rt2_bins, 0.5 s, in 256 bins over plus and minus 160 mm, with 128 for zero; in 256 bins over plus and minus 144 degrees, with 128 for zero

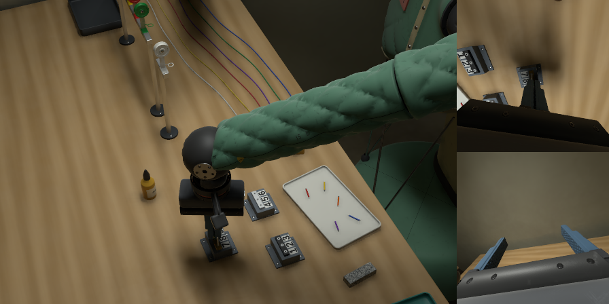R 816 41 379, 93 35 -7, 34 -93 -14, 110. L 737 486 52, 1 -1 -100, 96 -27 1, 2. Camera 858 1313 1114, -13 -69 -72, -97 22 -4

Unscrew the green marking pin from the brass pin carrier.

0 128 128 128 128 128 128 0 128 128 131 128 128 173 255
